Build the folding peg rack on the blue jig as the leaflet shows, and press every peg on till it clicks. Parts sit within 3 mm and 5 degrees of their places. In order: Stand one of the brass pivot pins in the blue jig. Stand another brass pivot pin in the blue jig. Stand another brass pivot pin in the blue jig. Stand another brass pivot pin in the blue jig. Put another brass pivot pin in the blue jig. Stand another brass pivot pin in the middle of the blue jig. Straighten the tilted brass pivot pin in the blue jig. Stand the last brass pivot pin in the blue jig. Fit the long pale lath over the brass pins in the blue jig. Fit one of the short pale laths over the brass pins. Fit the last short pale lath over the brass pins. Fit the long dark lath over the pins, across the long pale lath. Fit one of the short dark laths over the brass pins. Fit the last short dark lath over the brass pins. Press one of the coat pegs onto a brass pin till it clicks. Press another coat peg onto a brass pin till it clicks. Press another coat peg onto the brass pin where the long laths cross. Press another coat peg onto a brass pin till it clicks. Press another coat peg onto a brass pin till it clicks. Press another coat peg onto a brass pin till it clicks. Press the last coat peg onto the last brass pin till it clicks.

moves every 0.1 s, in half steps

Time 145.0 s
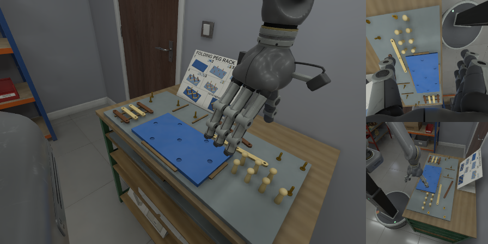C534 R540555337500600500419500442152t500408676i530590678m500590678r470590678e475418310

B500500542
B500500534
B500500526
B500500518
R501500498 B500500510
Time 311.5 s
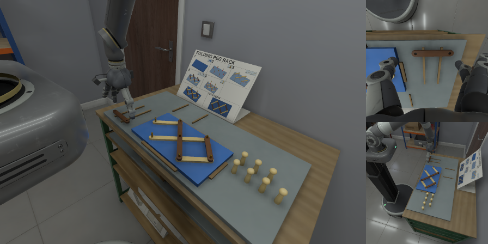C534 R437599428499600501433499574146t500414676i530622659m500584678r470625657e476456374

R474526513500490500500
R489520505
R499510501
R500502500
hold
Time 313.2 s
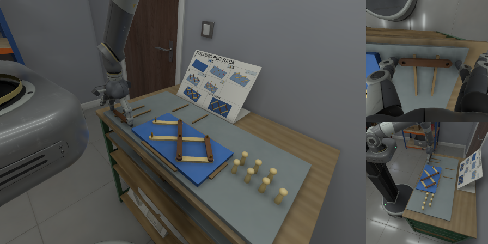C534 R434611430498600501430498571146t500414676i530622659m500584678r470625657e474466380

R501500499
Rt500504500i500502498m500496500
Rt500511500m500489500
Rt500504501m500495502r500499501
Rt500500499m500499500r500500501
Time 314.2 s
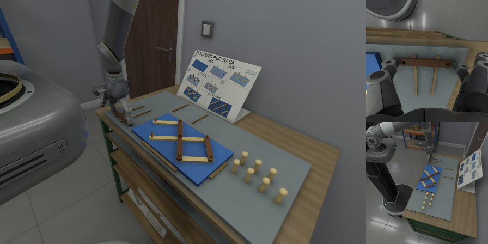C534 R434611430498600501430498571131t500419677i530616664m500573679r470616665e474466380

Ri500492506r500494504
Ri500492505r500495503
Rt500513502m500478502
hold
Ri500495503r500504498
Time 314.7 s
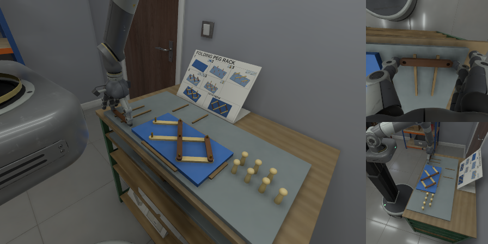C534 R434611430498600501430498571130t500421676i530606671m500575678r470603673e474466380

Ri500493504
R500498500
R500488500
R501476499
R509462495500506500500i500498500r500499501
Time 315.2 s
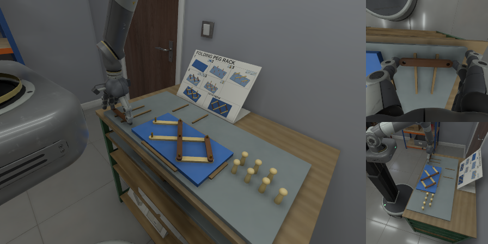C534 R434609430498600502430498571130t500421676i530599675m500574678r470608670e474464379

R517452489500512500500
R530456483500522500500i500498501r500499500
R543466476500530500500i500497501r500501499
R553478469500534500500e528470468
R559488466499534499500
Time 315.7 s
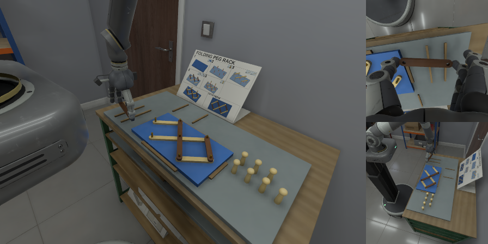C534 R444598424499600503448497585130t500420676i530595676m500574678r470603673e479453371

R563494462497534500500
R566498462499536501500
R568500461500536500500
R569500460500534500500
R569500460499532499500
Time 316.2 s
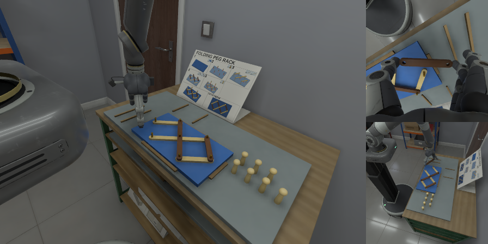C534 R460598415500600502476498597130t500420676i530594676m500574678r470603673e486447362

R568500461497532500500e529490467
R561502465500526500500e531494468
R553504469500516500500e525496474
R537504479500508500500
R520506486500504500500
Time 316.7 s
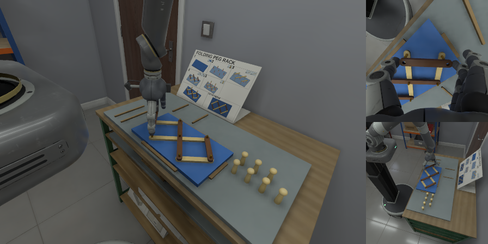C534 R478598405500600502500498600130t500420676i530594676m500574678r470603673e493445354

R510504493
hold
hold
hold
hold
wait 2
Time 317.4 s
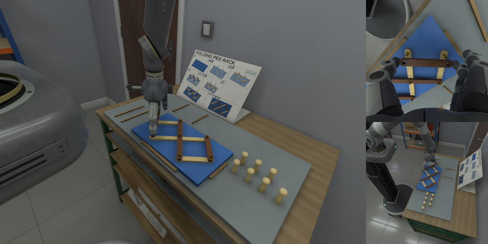C534 R479599404500600502501498600130t500420676i530594676m500574678r470603673e493445354

R494504500
R490508501499500501500
R490510501
R493510501499500501500
R496510498
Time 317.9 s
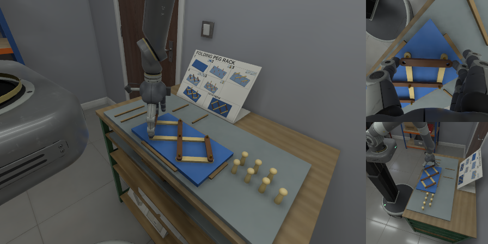C534 R477601404499600501501499600130t500420676i530594676m500574678r470603673e493447356

R499508499
R500508500
R500506500
R500504500
hold
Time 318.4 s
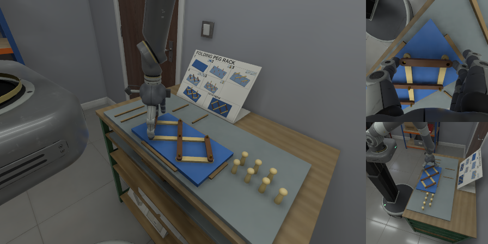C534 R477603404499600501501499600130t500420676i530594676m500574678r470603673e493448357

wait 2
R500504500
R500510500
R500514500
R500514500t500510502m500484502r500504498
R500512500t500503501m500495501r500501499
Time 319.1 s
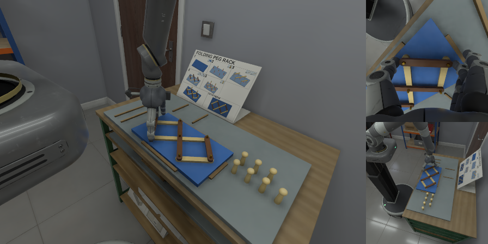C534 R477606404499600501501499600130t500420676i530594676m500574678r470604673e493450359

R500508500t500499500m500501500r500499500
R501504499t500498500m500502500
Rt500497500m500503500
Rt500496500m500504500r500501500
Ri500507497m500506500r500506497
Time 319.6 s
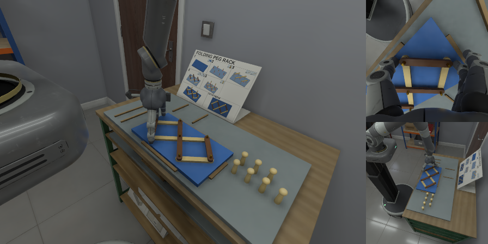C534 R477607404499600501501499600139t500416676i530594676m500578678r470604673e493451359

Ri500514493r500507496
Ri500514492m500504500r500507495
Rt500497500i500515491m500504500r500509493
Rt500494500i500514490m500506500r500512491
Rt500494500i500513491m500506500r500512490
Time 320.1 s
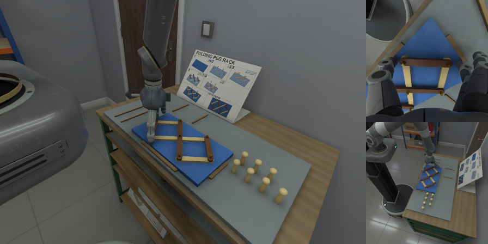C534 R477607404499600501501499600152t500411676i530614665m500587678r470616664e493451359

Ri500510492r500509493
hold
hold
Ri500504497
R500498500
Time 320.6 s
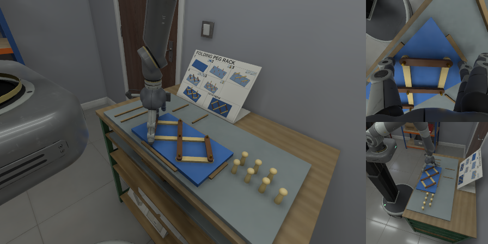C534 R477607404499600501501499600152t500407676i530622659m500591678r470623658e493451359

R500488500i500503497r500502498
R500478500t500505500i500501499m500495500
R501474499t500513500m500488500
R503474497t500512500m500488500r500502498
R507476496t500510500m500489500
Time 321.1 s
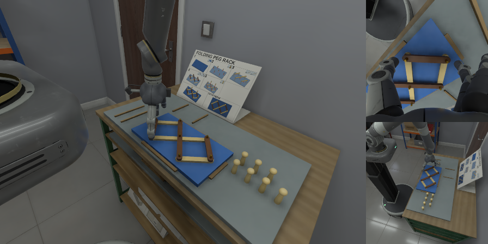C534 R477602404499600501501499600142t500416676i530625656m500582679r470623659e493447356

R510478493t500508500m500489500r500502498
R514482489t500507500m500489500
R520484486501500501500t500506500m500489500
R527486482t500506500m500489500
R533488477500502500500t500507500m500489500
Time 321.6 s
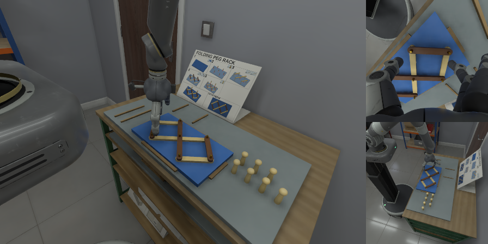C534 R482597401499600502501498600111t500428677i530625657m500563678r470622659e495443350

R535492476500502500500t500508500m500489500e521494470
R536496477t500509500m500489500e521496470
R539498474501502499500t500509500m500489500e518496472
R540498473t500509500m500488500e518494472
R540498473t500509499m500488499e518496472
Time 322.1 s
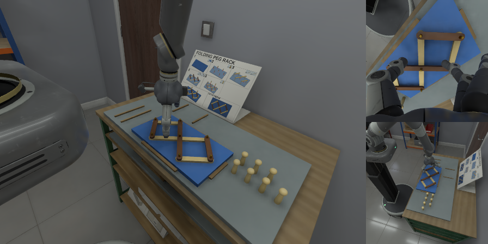C534 R493595393499600503502497600083t500440677i530625657m500546678r470622659e501441342

R539498474500502500500t500509499m500488499e515498472
R539500474t500509500m500488500
R538500473t500511500m500489500
R539500474503502500500t500512500m500496500
R539500474t500512500m500495500
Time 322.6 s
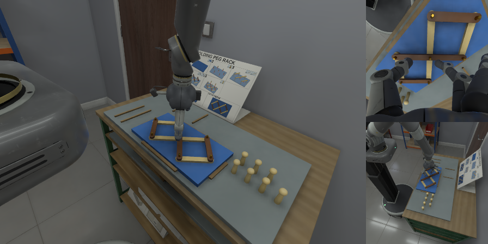C534 R504595386499600504504496600053t500454676i530625657m500530678r470622659e505441334

R539500471500502500500t500512500
R539500474t500512500
R539500474501502499500t500501500
R539500474t500503499i500497502m500493499r500501499
R538500473t500504500i500499500m500499500r500503497
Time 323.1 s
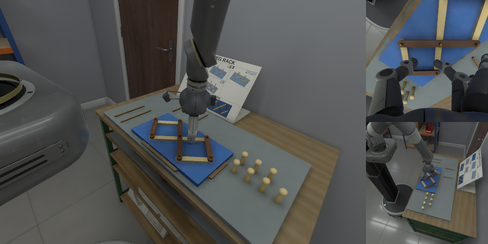C534 R515595379500600505505495600037t500465676i530624657m500525678r470622660e509441326

R539500474500502500500i500501500r500503497
R540500473t500505500
R540500473501502499500t500502499m500498499r500503497
R539500474t500506498i500495505m500490497r500500499
R539500474t500502500i500500501m500501500r500505496e517508465
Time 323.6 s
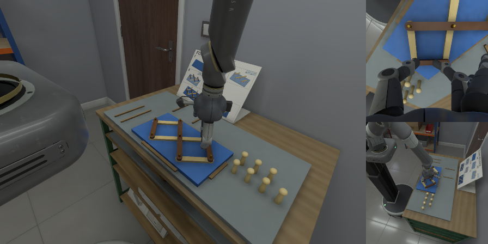C534 R526595371500600506506494600028t500471675i530624657m500522677r470620661e513442317

R539500474500502500500r500503497
R539500474m500506502r500503497
R538500473501502499500r500505496
R539500474r500505496
R539500474
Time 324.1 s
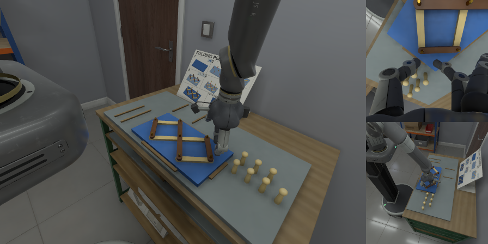C534 R537595364501600506508494599030t500472676i530624658m500525678r470621660e516444308

R538500476500502500500r500503497
R535500478
R530500480
R528502480
R526502484
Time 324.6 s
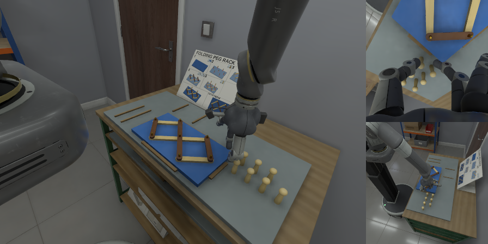C534 R545595358500600506509494599030t500472676i530624658m500525678r470624657e519447302

R522502485
R519500488
R514502492
R510502493
R507502493
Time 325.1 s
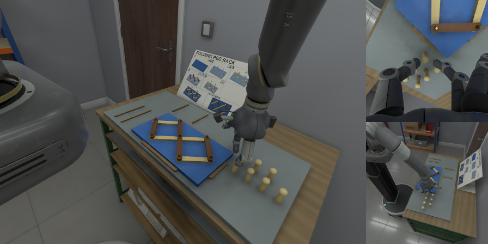C534 R551596355500600506509494599030t500472676i530624658m500525678r470624657e520448299

R507502496501502499500
hold
R500500500500500500500
hold
R500500500
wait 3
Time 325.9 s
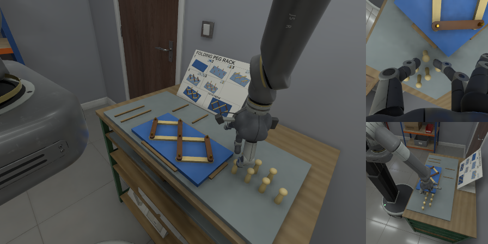C534 R552596354501600507509493599030t500472676i530624658m500525678r470624657e520449298

R500510500
R500522500
R500534500e514526500
R501538499t500504500m500496500e517530501
R500534497t500505500m500495500e513524507
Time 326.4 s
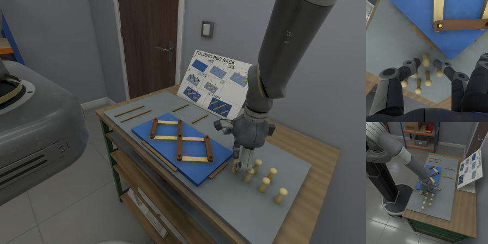C534 R552603354501600507509493599029t500472676i530624658m500525678r470624657e523454299

R500524500m500495500e508516509
R499510501t500505500m500495500e503506506
R500502500t500505500m500495500e500500503
R500500500m500495500
Rt500505500m500495500
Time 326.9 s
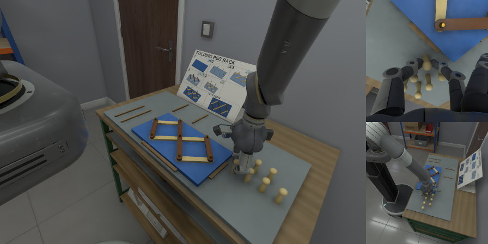C534 R552606354501600507509493599014t500479676i530624658m500517678r470624657e524456300

Rt500504500m500495500
Rt500501500m500498500
Rt500506497i500499500m500489495r500497502
Rt500514494i500496503m500477489r500493506
R500498500t500520491i500493506m500469484r500492506
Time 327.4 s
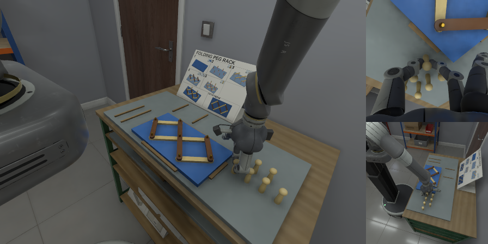C534 R552606354501600507509493599008t500482675i530619662m500513678r470621659e524456300

R500490500i500493505m500471484r500492506
R500480500t500520491i500495504m500471484r500492506
R497464500i500495503r500492505
R494452503i500494504m500471485r500492505
R483446508r500492505
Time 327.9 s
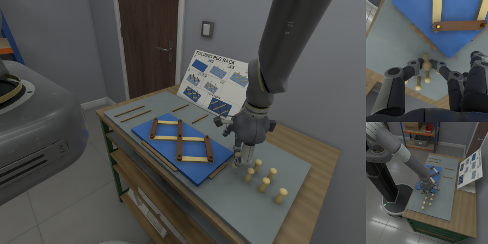C534 R551599354501600507509493599007t500483675i530609669m500513677r470609668e521450299

R471448513i500494504r500492505
R456464520r500492504
R445484524r500491504
R445496524
R453502520i500501499r500496502
